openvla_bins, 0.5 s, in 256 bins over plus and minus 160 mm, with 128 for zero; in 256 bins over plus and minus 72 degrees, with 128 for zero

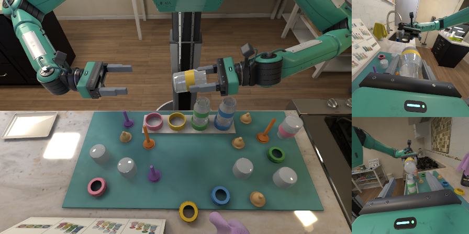R -147 -110 569, 100 0 -3, -1 80 -60, 84. L 51 -108 575, -98 10 16, 1 -80 60, 58. Base. Camera 668, -2 -60 -80

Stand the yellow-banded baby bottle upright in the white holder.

95 127 126 128 128 128 195 117 144 158 128 157 107 112 128 128 128
